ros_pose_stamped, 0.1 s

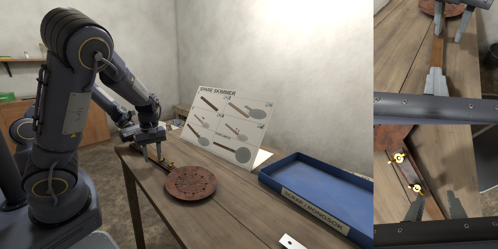R 367 -213 35, 1 0 -100, -91 42 0, 40. L 396 -103 28, -3 -83 -55, -100 4 -1, 0. Base. Camera 10 -726 400, 69 63 -35, 66 -75 -3
right_pose: {position: {x: 0.3669, y: -0.2128, z: 0.0353}, orientation: {x: -0.541, y: 0.841, z: -0.001, w: 0.003}}
right_gripper: {position: 0.0402}
left_pose: {position: {x: 0.3963, y: -0.1030, z: 0.0285}, orientation: {x: 0.608, y: -0.637, z: 0.330, w: 0.340}}
left_gripper: {position: 0.0000}
base: {forward: 0.0000, left: 0.0000, turn_left: 0.000}

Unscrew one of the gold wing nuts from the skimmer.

right_pose: {position: {x: 0.3546, y: -0.2149, z: 0.0359}, orientation: {x: -0.541, y: 0.841, z: 0.001, w: 0.002}}
right_gripper: {position: 0.0400}
left_pose: {position: {x: 0.3958, y: -0.1020, z: 0.0172}, orientation: {x: 0.614, y: -0.640, z: 0.320, w: 0.333}}
base: {forward: 0.0000, left: -0.0001, turn_left: 0.001}
